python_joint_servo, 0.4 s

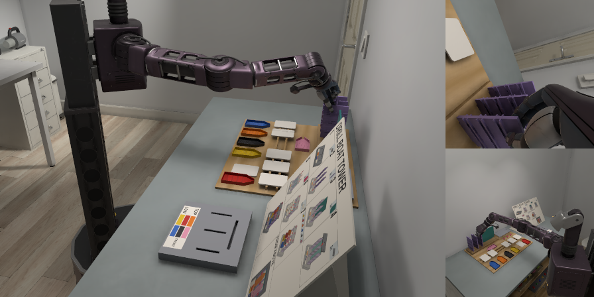R joints 83 47 -68 38 104 -61 -87, 668 -397 952, 43 -24 -87, 50 87 1, 10, tips 13 27 104, 20 51 105, 5 50 106, -8 33 55, -18 33 50. Torso joints 595. Base. Camera -18 -1408 1419, 27 84 -47, 96 -30 1
arm.servo_j([1.457, 0.814, -1.186, 0.664, 1.814, -1.060, -1.520])
arm.gripper.move(0.010)
arm.move_thumb(0.013, 0.027, 0.104)
arm.move_index(0.020, 0.051, 0.105)
arm.move_middle(0.005, 0.050, 0.106)
arm.move_ring(-0.008, 0.033, 0.055)
arm.move_little(-0.018, 0.033, 0.050)
torso.move(0.595)
base.move(0.000, 0.000, 0.000)

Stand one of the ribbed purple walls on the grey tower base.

arm.gripper.move(0.000)
arm.move_thumb(0.013, 0.033, 0.104)
arm.move_index(0.020, 0.043, 0.105)
arm.move_middle(0.005, 0.042, 0.105)
arm.move_ring(-0.008, 0.034, 0.055)
